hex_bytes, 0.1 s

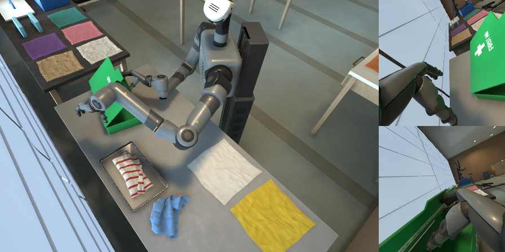R -345 928 997, -86 38 -33, -46 -32 83, 96, tips 17 -11 122, 28 98 126, 6 105 125, -18 105 121. L -413 858 706, -8 100 4, 88 9 -46, 96, tips 17 13 122, 29 -104 124, 6 -107 125, -18 -107 121. Base. Camera 1106, 2 80 60, 100 -3 0

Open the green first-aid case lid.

86C81D8457E582F8010198008008008008008008008008008008008008377AA7FA7F880B858000800800800800800800800800800800800800800800800
